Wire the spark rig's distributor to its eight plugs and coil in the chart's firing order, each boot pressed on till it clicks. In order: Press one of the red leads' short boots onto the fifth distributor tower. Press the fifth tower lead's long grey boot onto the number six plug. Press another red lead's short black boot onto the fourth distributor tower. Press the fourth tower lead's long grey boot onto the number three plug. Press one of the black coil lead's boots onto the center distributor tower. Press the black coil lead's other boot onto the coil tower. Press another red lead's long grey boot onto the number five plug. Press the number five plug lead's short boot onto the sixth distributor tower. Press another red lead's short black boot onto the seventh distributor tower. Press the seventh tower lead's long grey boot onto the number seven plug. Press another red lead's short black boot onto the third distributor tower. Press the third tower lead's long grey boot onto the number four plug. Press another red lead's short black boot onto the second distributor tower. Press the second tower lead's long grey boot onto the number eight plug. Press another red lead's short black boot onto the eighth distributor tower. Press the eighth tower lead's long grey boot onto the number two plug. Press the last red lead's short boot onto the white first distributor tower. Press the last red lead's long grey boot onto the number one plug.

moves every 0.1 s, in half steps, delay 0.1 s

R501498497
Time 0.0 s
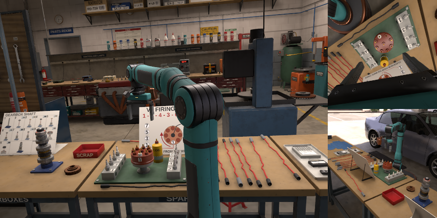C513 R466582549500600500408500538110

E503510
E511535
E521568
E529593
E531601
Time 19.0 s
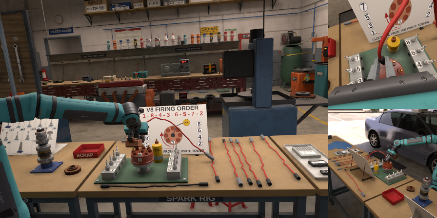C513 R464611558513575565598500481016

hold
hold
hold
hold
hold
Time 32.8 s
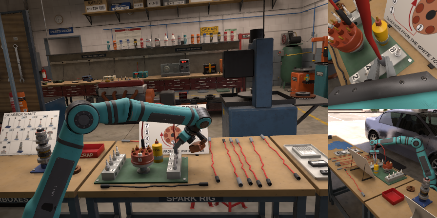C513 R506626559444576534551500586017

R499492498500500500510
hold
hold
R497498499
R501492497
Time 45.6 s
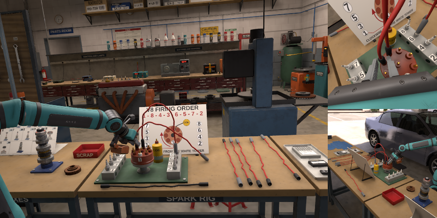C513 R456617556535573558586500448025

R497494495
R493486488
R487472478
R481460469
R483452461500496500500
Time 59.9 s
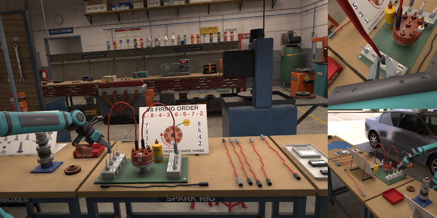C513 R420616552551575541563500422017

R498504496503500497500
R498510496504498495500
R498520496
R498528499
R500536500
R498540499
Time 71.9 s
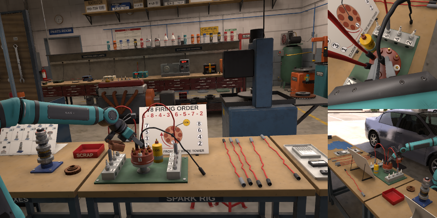C513 R463615548557576532549500413016

R498524499
R498518499
R498504499
R498498499
R498496499
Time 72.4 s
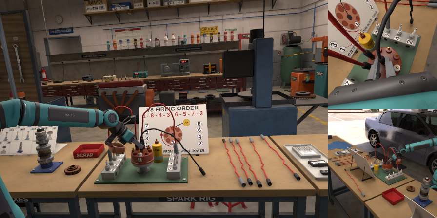C513 R463617548558575533549500413016

hold
hold
R498496499500500500510
R498496499500500500509
hold
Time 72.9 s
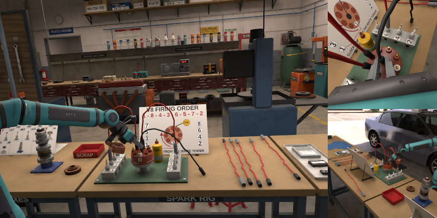C513 R463617548557576532549500413022

hold
R496492495
R489484491
R477470487
R469460482
R469452474500504500500
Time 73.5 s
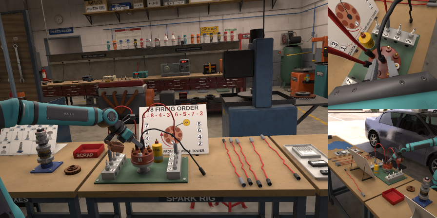C513 R461615547557576532549500413025

R475450463499510502500
R490454449498522504500
R510466438499532506500
R528478433498540508513
R539486434499544508500
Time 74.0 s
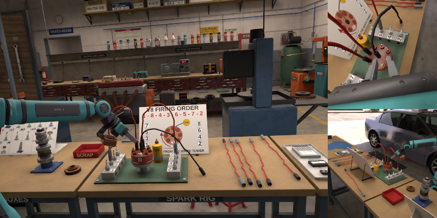C513 R457605538559577525539500408025

R544488435497544508500
R546490436498546508500
R548488440498546510500
R549486444499546510500
R549482446499546510500
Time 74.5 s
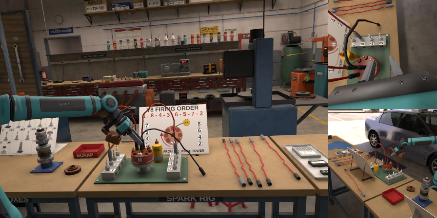C513 R467602524558581504505501400038

R547480451500546508500
R548478453501546508500
R548480458499544508500
R546480460500544508500
R545480463502546508500
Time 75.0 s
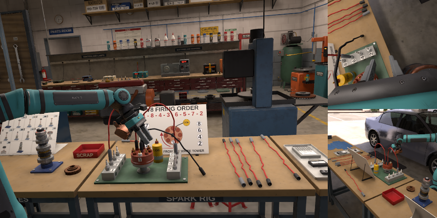C513 R478598513550585485470501405038

R544482464503546507500
R544484468503546507500
R543488471503544505500
R543492474503544505500
R540494476504544505500
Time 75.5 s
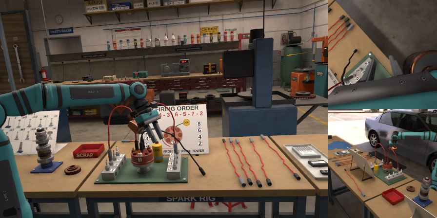C513 R489595505536589472439500421038

R539496481504546504500
R539498485504546504500
R537500490505544504500
R536502494505544503500
R534504498505544503500
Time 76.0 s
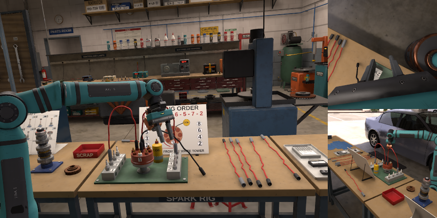C513 R498595501521591465415500448038

R532506503505544503500
R532506507505544502500
R530508511505546504500
R529508514505546504500
R527510516506544501500
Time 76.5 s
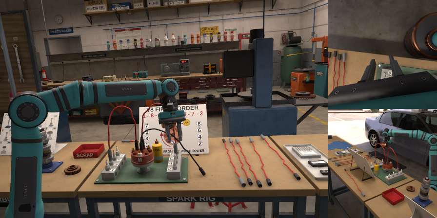C513 R506597502506593464402499480038

R526510519506544501500
R525508519506544500500
R524510522506544502500
R524510522506544501500
R522508523506544501500
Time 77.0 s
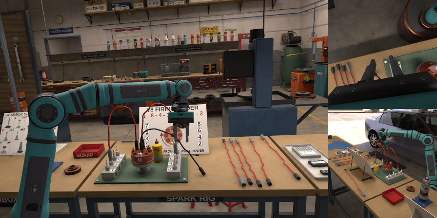C513 R513599507493595469401497516038

R522508524506544499500
R520508523506544498500
R520510524506546498500
R520508524508546498500
R518510524508544498500
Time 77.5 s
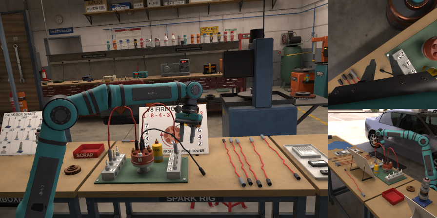C513 R519602513483596477413496549038

R517508522508544497500
R517508522508544497500
R519510521506544498500
R517510520506544497500
R516508521505544497500
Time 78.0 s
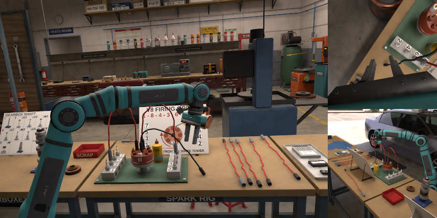C513 R523605518479597490435494576038

R515506521506546495500
R516506520506546494500
R516506517506544494500
R516506518504544495500
R515506516504544495500
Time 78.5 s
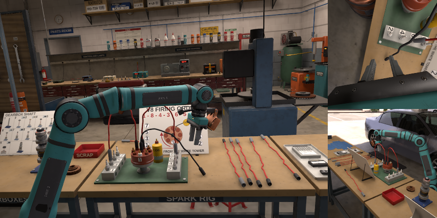C513 R528607523481598501466492594038

R516506517504546495500
R515506517503544495500
R516510518503544494500
R515516515504540494500
R514524512504536494500
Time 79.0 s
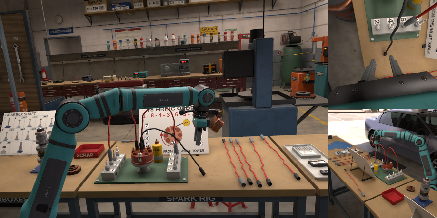C513 R532609527486599509500491600038

R511530509502528496500
R505538507502518498500
R501534504500510498500
hold
hold
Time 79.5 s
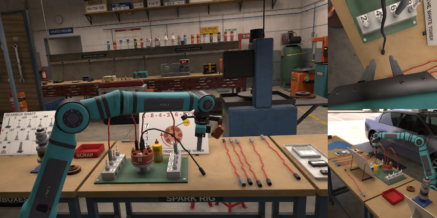C513 R534617529491599513520489597038

hold
hold
hold
R503504503497504503500
R508516507493508506500
R510542510490512508500
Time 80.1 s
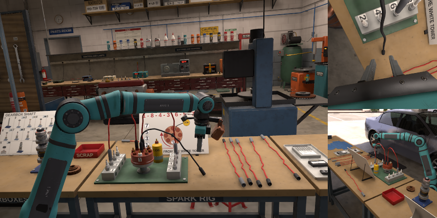C513 R535618530490599512522490597038

R510562508490512509500
R508582506492510508500
R505590505493508506500
R503586503495506504500
R501574502
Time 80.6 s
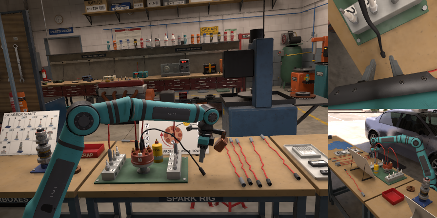C513 R537635532485599506530499595038

R498558501
R497544499500500500500
R497534499
R498526501
R498516501
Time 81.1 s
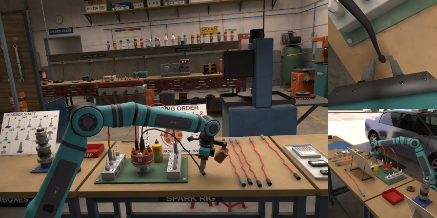C513 R537648532484599505531500595038

hold
hold
R497496499500500500462
hold
hold
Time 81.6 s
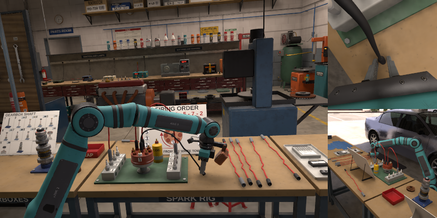C513 R537649532484599505531500595016

hold
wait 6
R498474501
R498450501500496500500
R497422505499490498500
R497408509499482498500
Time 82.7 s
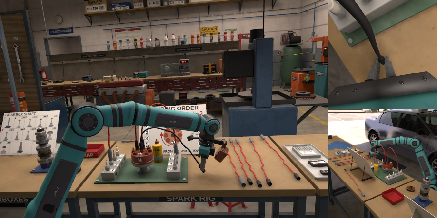C513 R537644532484599505530500595015

R494392516499472496500
R494384522501462496500
R490384529501456494500
R489388532499454494500
R487392537500456494500
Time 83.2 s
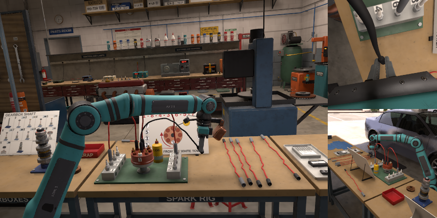C513 R536620537487599501504500600015

R486392540498456494500
R483392543499456492500
R477392549499454492500
R471392551500456490500
R464392554501456490500
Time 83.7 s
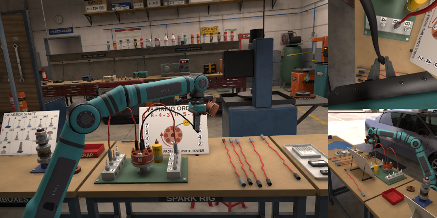C513 R533596547493600496469502595015

R457394554502456490500
R451396557500456489500
R442402557500456491500
R435408558501456491500
R425420559501454496500
